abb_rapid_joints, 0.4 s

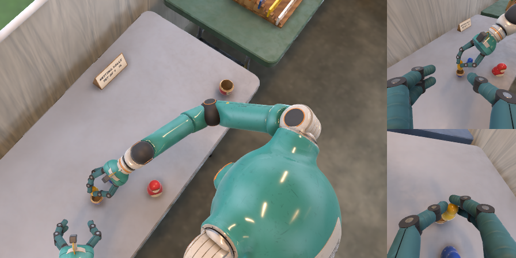R joints 82 8 -54 87 -143 58 -94, 487 276 848, 33 71 -62, 94 -16 31, 7, tips 0 -14 145, 12 4 146, -12 16 146. L joints 14 50 56 124 -82 91 -121, 403 398 989, 64 -54 -55, -70 -71 -11, 54, tips 0 36 145, 12 -35 146, -12 -35 146. Torso joints 401. Base. Camera 58 426 2245, 21 -35 -91, -78 -63 7
T_ROB_R: MoveAbsJ [82.4,8.1,-54.4,86.8,-142.5,57.6,-94.2], vmax, fine, tool0;
T_ROB_R: g_MoveTo 7.2;
T_ROB_R: Set_thumb [0.0,-14.2,144.8];
T_ROB_R: Set_index [11.5,4.2,146.0];
T_ROB_R: Set_middle [-11.5,16.0,145.9];
T_ROB_L: MoveAbsJ [13.9,50.4,55.5,123.8,-82.2,90.9,-120.9], vmax, fine, tool0;
T_ROB_L: g_MoveTo 53.6;
T_ROB_L: Set_thumb [0.0,35.7,145.4];
T_ROB_L: Set_index [11.5,-35.0,146.5];
T_ROB_L: Set_middle [-11.5,-35.0,146.5];
Set_torso [401.1];
Set_base [0.0,0.0,0.0];

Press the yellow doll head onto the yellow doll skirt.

T_ROB_R: MoveAbsJ [81.3,6.5,-56.0,84.9,-144.9,56.0,-93.2], vmax, fine, tool0;
T_ROB_R: g_MoveTo 0.0;
T_ROB_R: Set_thumb [0.0,-6.7,141.7];
T_ROB_R: Set_index [11.5,5.0,146.0];
T_ROB_R: Set_middle [-11.5,2.2,140.1];
T_ROB_L: g_MoveTo 54.2;
T_ROB_L: Set_thumb [0.0,36.0,145.4];
T_ROB_L: Set_index [11.5,-35.3,146.5];
T_ROB_L: Set_middle [-11.5,-35.3,146.5];
